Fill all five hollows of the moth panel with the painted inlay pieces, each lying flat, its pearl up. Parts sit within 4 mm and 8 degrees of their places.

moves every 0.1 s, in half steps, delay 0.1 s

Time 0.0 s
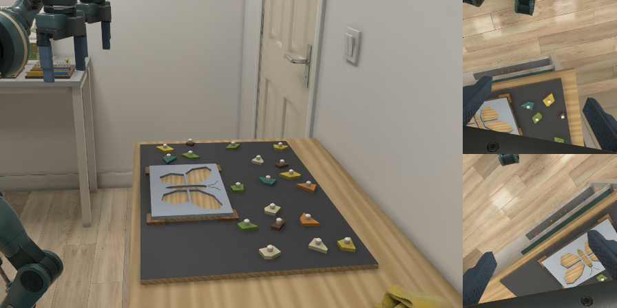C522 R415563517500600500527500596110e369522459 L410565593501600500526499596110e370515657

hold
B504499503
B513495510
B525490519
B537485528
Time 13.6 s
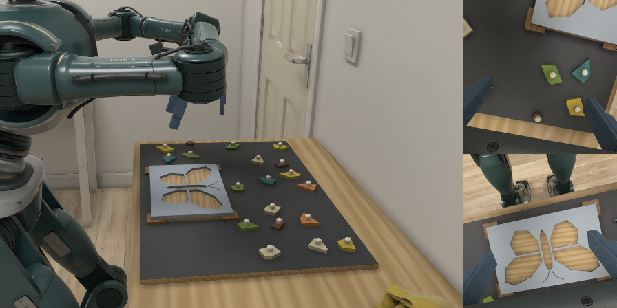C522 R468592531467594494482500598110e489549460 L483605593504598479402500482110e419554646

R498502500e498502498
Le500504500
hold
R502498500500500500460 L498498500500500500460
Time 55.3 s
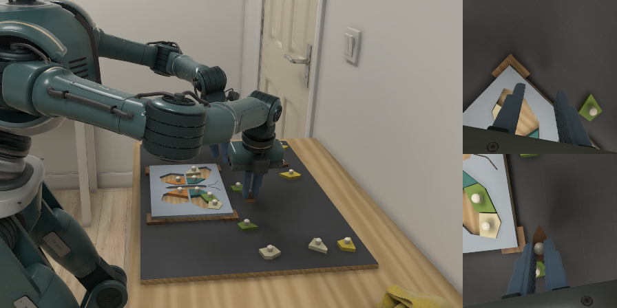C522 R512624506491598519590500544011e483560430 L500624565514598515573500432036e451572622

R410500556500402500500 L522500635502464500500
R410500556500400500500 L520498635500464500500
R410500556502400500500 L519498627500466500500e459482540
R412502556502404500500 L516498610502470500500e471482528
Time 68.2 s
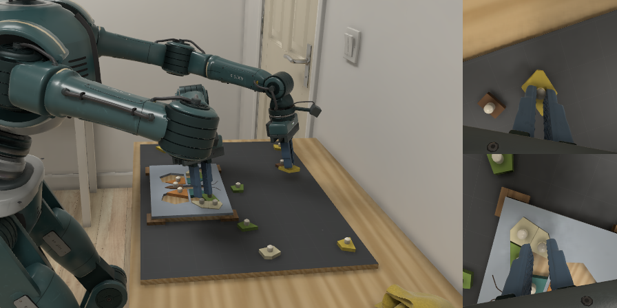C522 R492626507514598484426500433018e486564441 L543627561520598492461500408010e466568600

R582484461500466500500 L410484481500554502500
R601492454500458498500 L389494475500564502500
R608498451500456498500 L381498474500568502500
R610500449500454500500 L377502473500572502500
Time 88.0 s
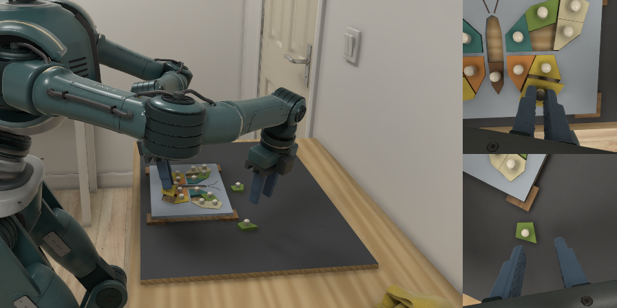C522 R522621492484598514566500576036e482559427 L470626516521598499494500400010e464582590

hold
L500506500495500505500
L500512500490500512500
L500514502490502512500
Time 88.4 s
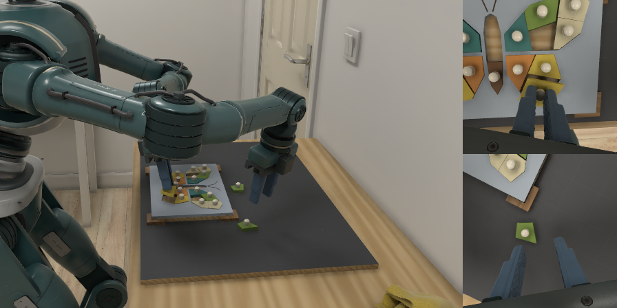C522 R522621492484598514566500576036e482559427 L470627516516599495494496400010e463583593

L500512502492502511500
L500510500495500505500
L502508500
L504508501500500500500
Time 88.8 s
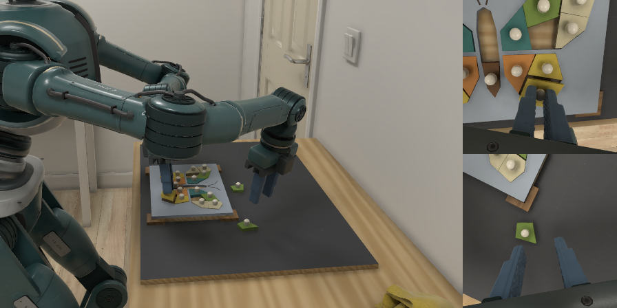C522 R522621492484598514566500576036e482559427 L470629516512599491493492401010e461584595

L504508501
R500500500500502500500 L502506500
L500506500503500496500
L498508500508500489500
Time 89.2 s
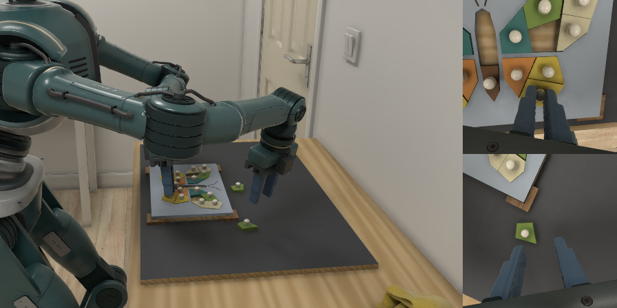C522 R522621492484598514566500575036e482559427 L470631516512599492493493400010e461585595

L496506497513500482500
L496504497510500488500
L498502500505500495510
L500502500500500500507
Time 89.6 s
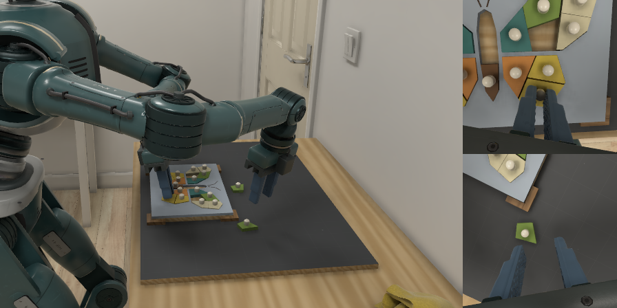C522 R522621492484598514566500575036e482559427 L470632516521598499493500400015e463584591

hold
hold
L500498500
L500488500
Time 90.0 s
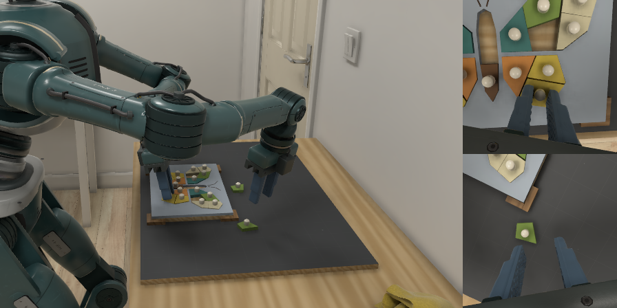C522 R522621492484598514566500575036e482559427 L470632516521598498493500400017e463584591

L500478502
R498502510500504500500 L500474512500496500500
R494502523500512500500 L501474529502488500518
R486504557500526500500 L504478561502476500500
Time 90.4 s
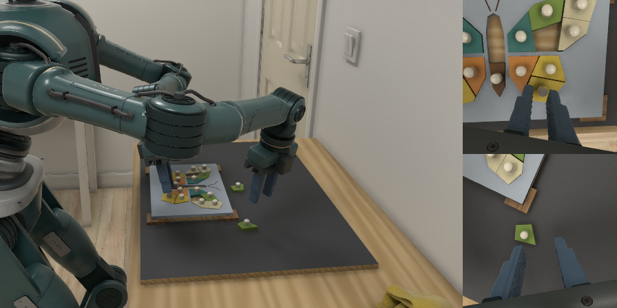C522 R521621495484598514569500572036e483560428 L470627519521598500497500400018e463582593

R479506590500542500500 L505486594500464500500e479478580
R473510613500552500500 L505494614500456500500e469468600
R472510621500558500500 L506496621500454500500e452476604
R473512615500556500500 L506498623500452500500e438482601
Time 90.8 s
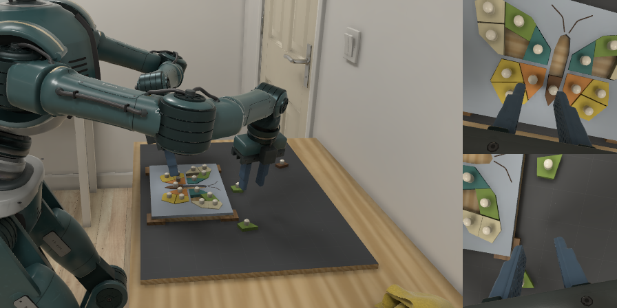C522 R516623517491598519590500543036e487561440 L471624542520598505527500404035e456578613

R475512603502550500500 L505500625502450500500
R482510570502534502500 L506500623502452502500
R492506535500518502500 L506500623502452502500
R498502512500508500500 L506500623502452500500
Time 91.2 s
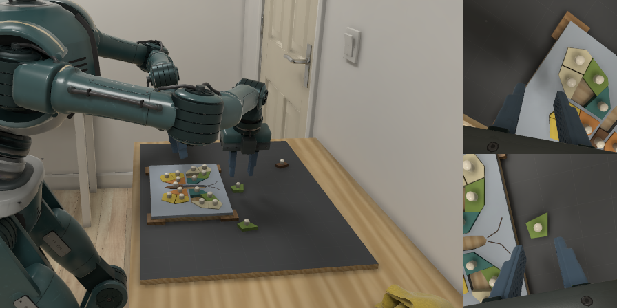C522 R512625533496598520598501518036e488563452 L472624569516598512560500420035e439573633

R499500504 L506498623500452500500
L508498623500452500500
R500500500 L508500623502452500500
L505500614502456500500
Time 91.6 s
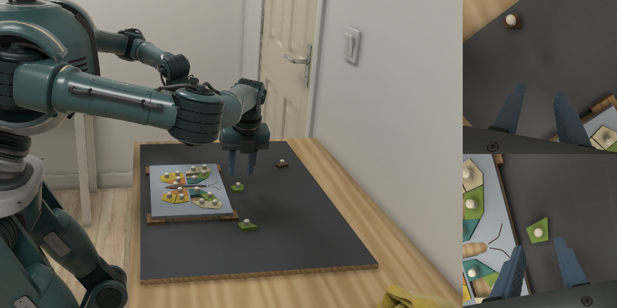C522 R512625534496598521599500517036e488563452 L473624596511598517585500447035e420567644

L506498600502462500500
L503498567502474500500
L502500535500486500500
L500500512
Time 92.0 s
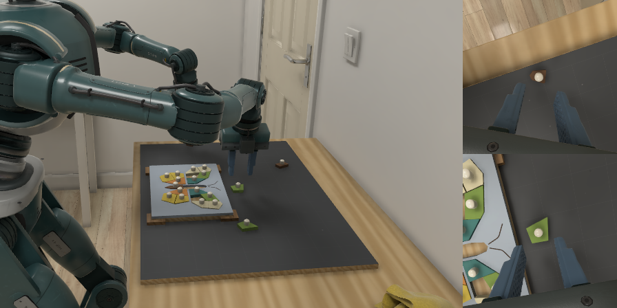C522 R512625534496598521599500517036e488563452 L474623611507598519594500466035e412564647

L499500504
L500500500
hold
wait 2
R499506504
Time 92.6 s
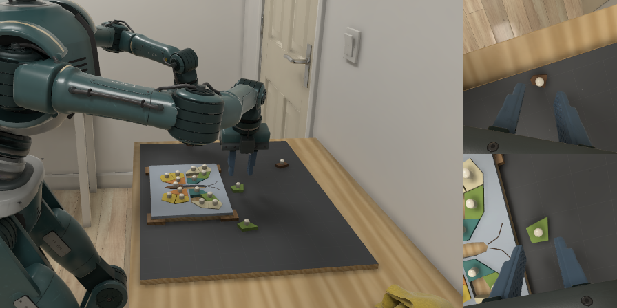C522 R512625534496598521599500517036e488563452 L474623612507598519594500466035e411564647

R498512510500500500488
R496526513
R496536513
R496538510
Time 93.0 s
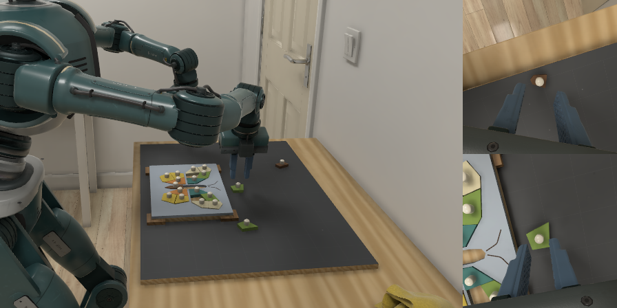C522 R511630536496598521599501517024e488565455 L474623612507598519594500466035e412564647

R499534504
R500522500
R500508500500500500476
hold
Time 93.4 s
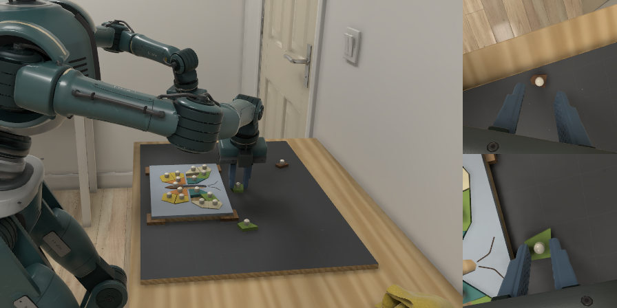C522 R511635536496598520599500517022e488568456 L474623612507598519594500466035e412564647

hold
hold
hold
hold
R500496500
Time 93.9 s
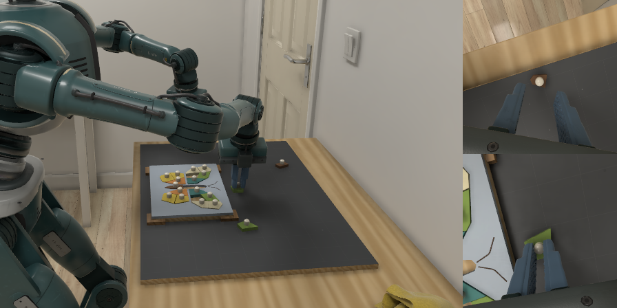C522 R511635536496598520599500517010e488568456 L474623612507598519594500466035e412564647

R500482500
R500466500500502500500
R495458495500510500500
R488458488500524500500
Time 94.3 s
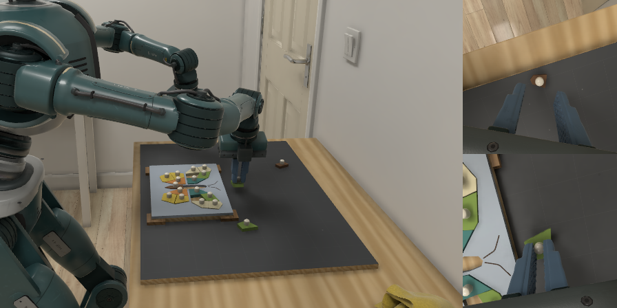C522 R511629536497598521599500513010e488565454 L474623612507598519594500466035e412564647

R474468475500550500500
R459480465500574502500
R450492459500586502500
R448496457500592502500
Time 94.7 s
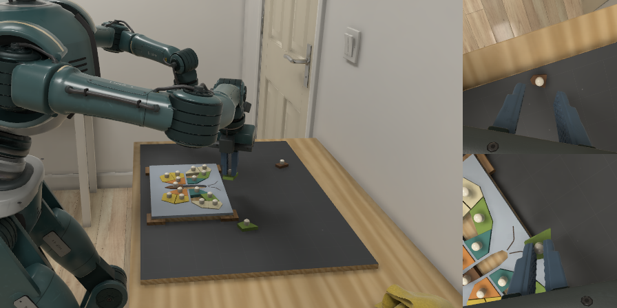C522 R503624529507598520594500465010e487562444 L474623612507598519594500466035e412564647

R449500455500598502500e493496468
R449502453500600502500e495498481
R451508455500594502500
R456514462500584502500
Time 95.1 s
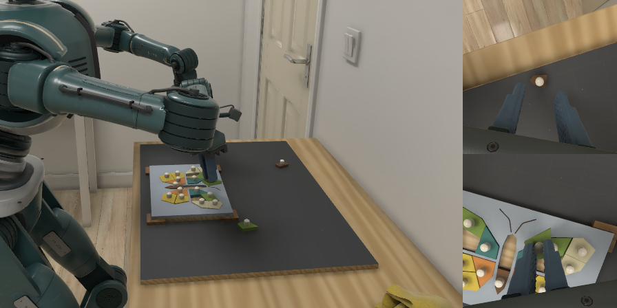C522 R492625519519598511548500412010e486562439 L474624612507598519594500466035e411564647

R470514475500560502500
R482512487500534502500
R493506495500514502500
hold
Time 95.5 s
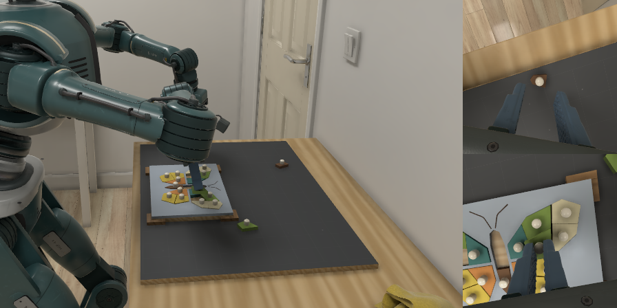C522 R487627516521598505519501402010e486565439 L474623612507598519594500466035e412564647

hold
R498506500505500505500 L500502500
R496510499512500510500 L502506502500500500488
R498512498512500510500 L501512504
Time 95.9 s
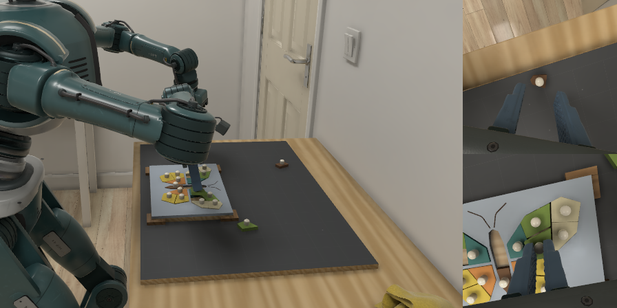C522 R487628516517598509519505402010e484567436 L474624612507598519594500466031e411564647

R498512498511500508500 L501516504
R500510500 L501518506
R500506500502500502500 L501520504
R502506500 L499520504
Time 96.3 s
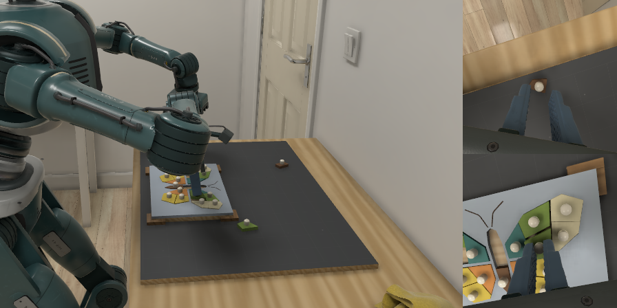C522 R487630515513598513519511402010e483568433 L474628613507598519594500466023e411565647

R504506499 L500518502
R504506499 L500518500
R502506500496500497500 L500518500
R500508502489500490500 L500518500
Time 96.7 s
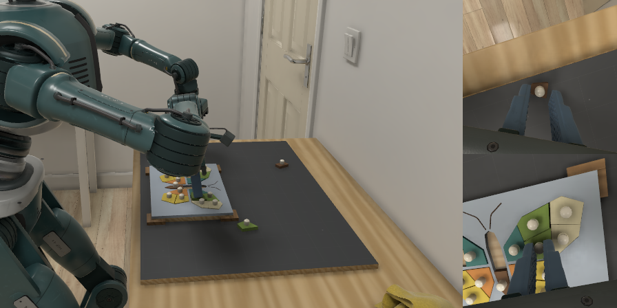C522 R487632515514598512519510402010e483569434 L474632613507598519594500466023e411566647

R498510502484500485500 L500514500
R496506501488500490500 L500508500
R498502502494500497510 L500504500500498500476
R500502500498500500507
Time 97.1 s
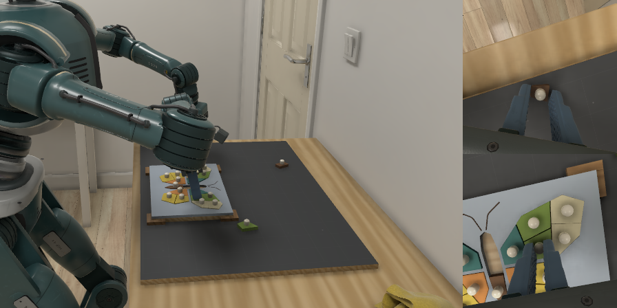C522 R487633516520598504519500402016e485569439 L474634613507598519594500466023e412567647

hold
hold
hold
hold
R500498500 L500496500
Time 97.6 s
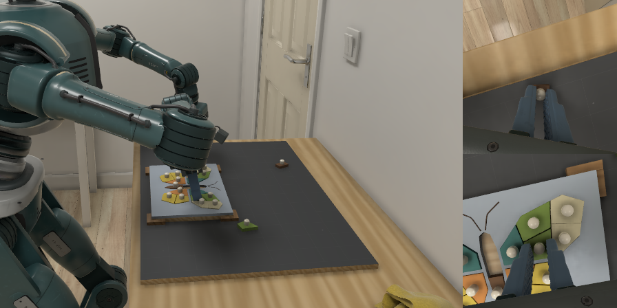C522 R487633516521598504519500402017e485569439 L474634613506598519594500467011e412567647

R500486500 L500484500
R502472498500498500500 L500472498500502500500
R508466491500494500500 L502466490500510498500
R517466481500486498519 L504464476500524500500
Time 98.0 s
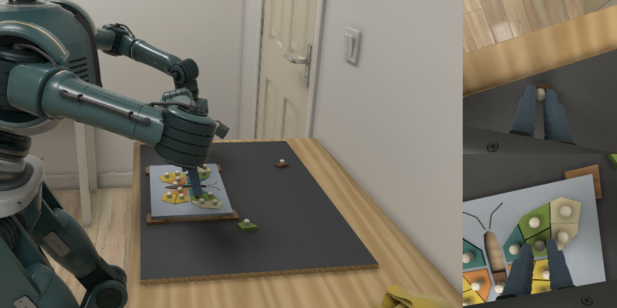C522 R488628515520598504521500402017e485566438 L474629612508598519593500464011e411566647

R539472458500468498500e486466441 L509472449500550500500
R559484437500450500500e473466420 L513484421500576500500
R572494423500440500500e462472413 L516494405500592500500
R576500421500438500500 L517498399498598500500
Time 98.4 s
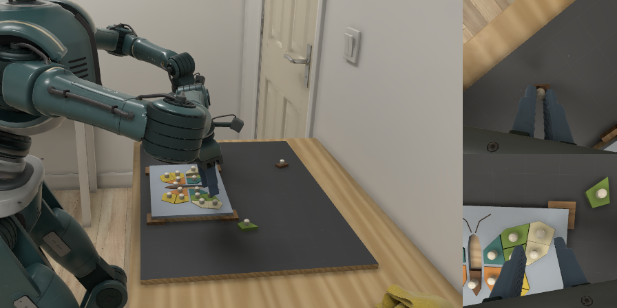C522 R499624502518598511552500414036e480560423 L477625597516598514563501422011e418567645

R573502425500440498500 L515498397498600500500e552510478
R564504434500446498500 L515500397498602500500e557508473
R544504453500462498500 L517500397498602500500e560508467
R524504476500480500500 L517500397498600500500
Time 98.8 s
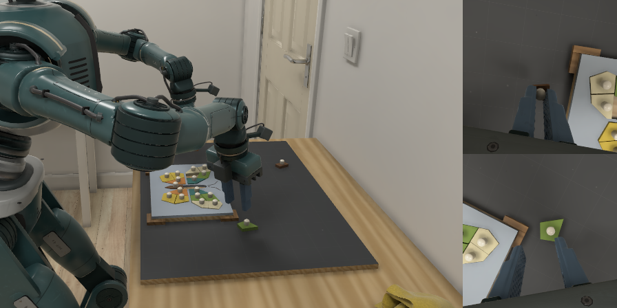C522 R512625488513598518579501439036e473558412 L481625575521598499492500400011e430569639

R508502491498492500500 L517500397498602500500
L517500397500602500500
R500500500 L517500397500602500500
L517500399498600500500
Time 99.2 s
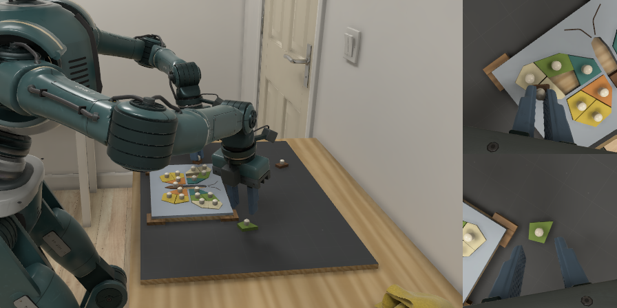C522 R513625487512598517582500442036e473558412 L484625552513598485425500434011e445572628

L516502405498594500500
L514504417498582500500
L510502443498556500500
L505500470498530500500
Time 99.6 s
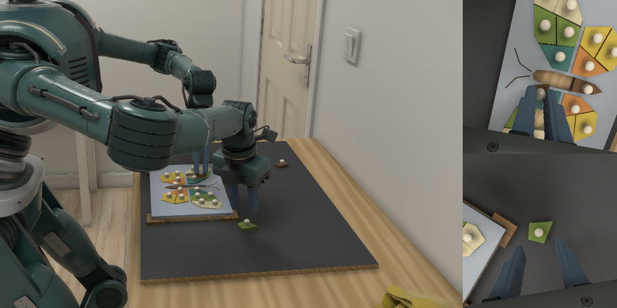C522 R514625487512598517582500442036e473558412 L488625535502598480401500486011e457572615

L502500490500512498500
hold
L500500500500500500500
hold
L500502502498500500500
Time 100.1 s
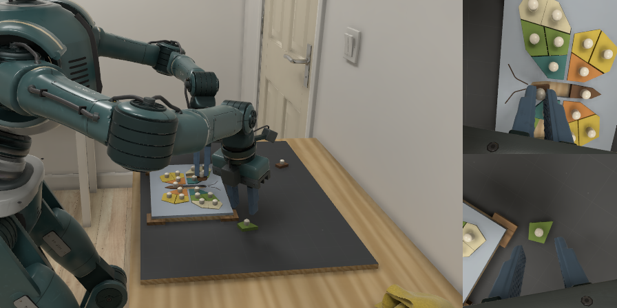C522 R513625487512598517582500442036e473558412 L488625533502598479400500492011e457572613

R502502502 L498508502488500496500
R501506504500500500488 L496514501481500491500
R503512507 L498518502479500490500
R505516507 L498516502481500493500
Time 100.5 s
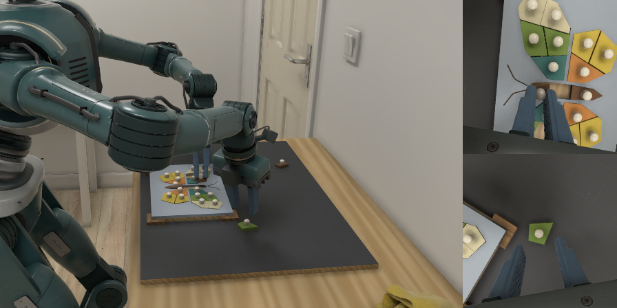C522 R514626488512598517582500442031e474558413 L487628534506595471400504492011e452575619

R507518507 L500512500488500496500
R505520509 L500508500
R503520507 L500506502
R502518502 L499504504
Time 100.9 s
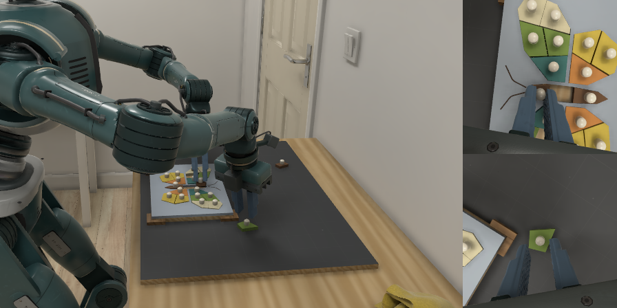C522 R515630490512598517582500442024e475560415 L487630534508593464401506492011e450577621

R502518502 L500504502502500500500
R500518502 L500506500506500501500
R500516500 L502508500519500507500
R500514498 L502506498528500513500
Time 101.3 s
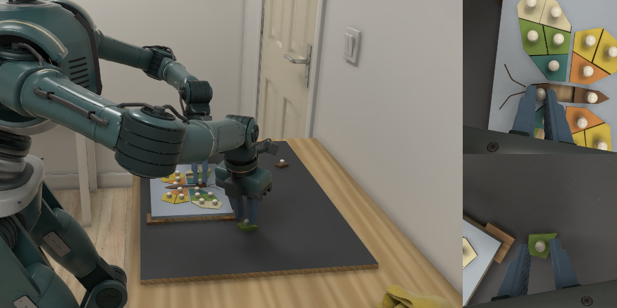C522 R515634490512598517582500442024e475562415 L487631534508594467400505492011e452577618

L502504498523500510500
R500504500502500500476 L500502498510500504510
R500500502 L500500500502500500507
R500500500500500500500
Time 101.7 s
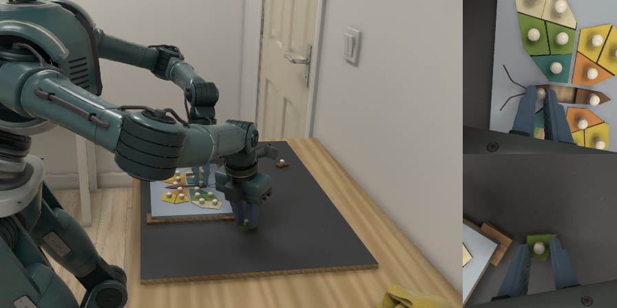C522 R515636490512598518582500442017e475563415 L487632534502598480400500492016e456575613

hold
R500496500 L500498500
R500482500 L500490500
R500466500 L502480502500498500500e503484505
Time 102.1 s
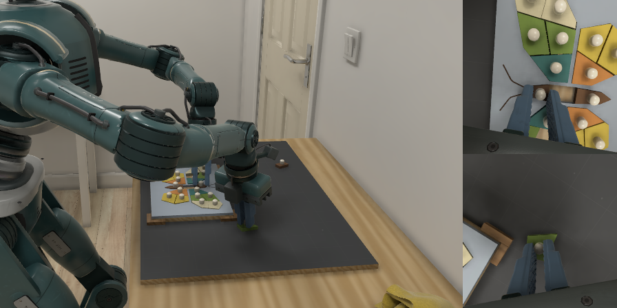C522 R515635490512598517582500442011e475562415 L487631534502598480400500492018e457575613

R500456500 L511472508500492500500
R500456502 L521472518500480500518
R494466509500494500500 L548480539500456500500
R486480524500486500500 L571488561500436500500
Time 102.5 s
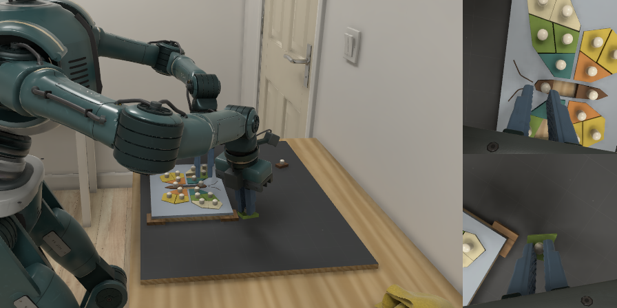C522 R515626490512598518582500443011e475559414 L491626536504598480402500481025e456571616

R471492552500472500500 L585492573500422500500
R457498578500458500500 L592496578500416500500
R446500592500448500500e536498563 L594498579500414498500
R441500600500446500500 L594498581502412498500
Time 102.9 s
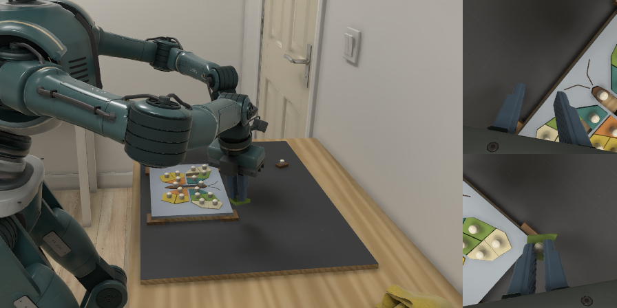C522 R508624503507598520593500464011e480559424 L510624553514598485429499429036e454570619

R440498602500444500500 L594498579502412498500
R442500602502444500500 L594498579502414498500
R442500602502444500500 L587498573502420498500
R443502600500446500500 L575496563502430498500
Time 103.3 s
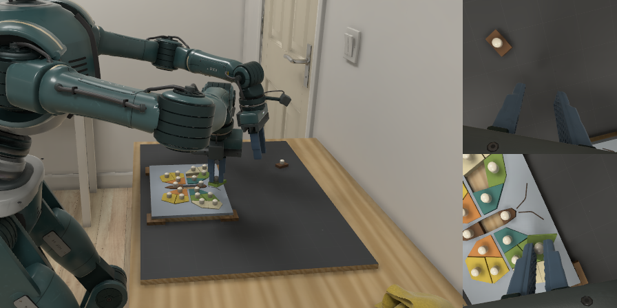C522 R495624525498598521600500506011e487560442 L530624570520598498487500401036e458569614

R446508594500450500500 L552498541500452498500
R452512583502456500500 L529498521500476498500
R466512555502470500500 L511500508500492500500
R483508530502484500500 L502500500500498500500
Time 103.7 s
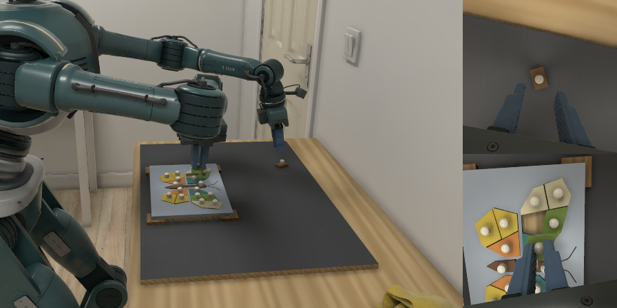C522 R484626545491598519591501541011e489563461 L539623578520598504518500402036e461568609

R494506511
R498502502500498500500
L500500500
hold
